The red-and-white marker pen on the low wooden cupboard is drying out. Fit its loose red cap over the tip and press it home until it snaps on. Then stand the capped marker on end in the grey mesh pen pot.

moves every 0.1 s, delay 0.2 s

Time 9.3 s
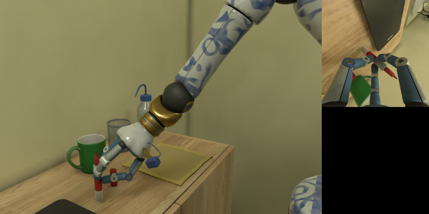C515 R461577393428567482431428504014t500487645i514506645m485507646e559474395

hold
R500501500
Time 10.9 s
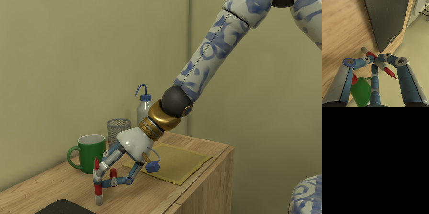C515 R461580393429568482431428504014t500488644i514506645m485506646e557476395

Rt500500501i498500499m502500499
Rt500499501i501500500m499500500
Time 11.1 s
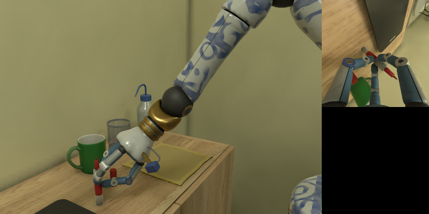C515 R461580393429568482431428504013t500488644i514506645m485506646e557476395

Rt500498501i501501500m499501500
Rt500497500i501501500m498501500
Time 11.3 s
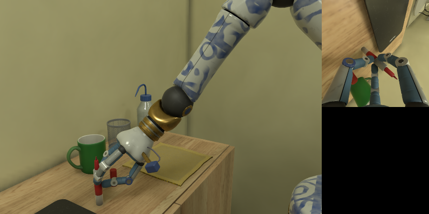C515 R461580393429568482431428504014t500488644i515507645m485507646e557476395

Rt500497500i502501500m498501500
Rt500493500i504503500m496503500
Rt500489501i507505500m494505500
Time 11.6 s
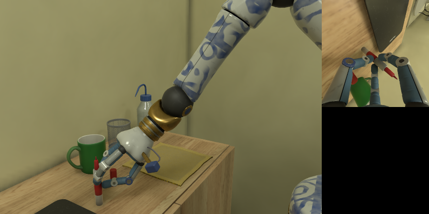C515 R461580393429568482431428504018t500486645i516507645m483507646e557476395

Ri506505501
Rt500493501m496504501
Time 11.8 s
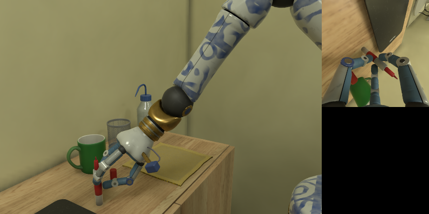C515 R461580393429568482431428504021t500484645i517508645m482508646e557476395

R501499500t500496501i503502501
R509496502
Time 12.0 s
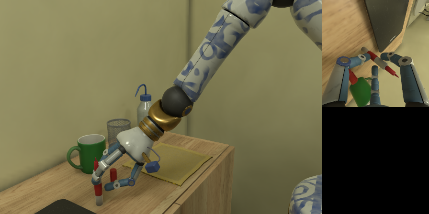C515 R461580393429568482431428504033t500476646i522511646m478511646e557476395

R518492505500501500500i501501500m499501500
R523487511495510499500
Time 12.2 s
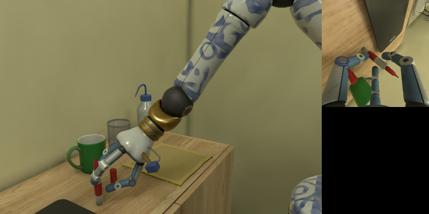C515 R461580393429568482431428504038t500473646i523513646m477513647e558475395

R522484516488521498500
R515486518483530498500
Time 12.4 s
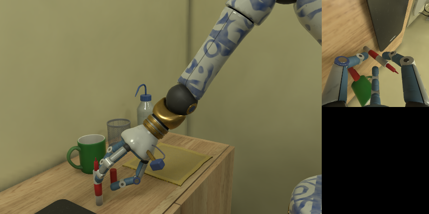C515 R464578395429568482431428505039t500472646i524513646m476513647e560474395

R507490519481536497500
R503497518480538497500
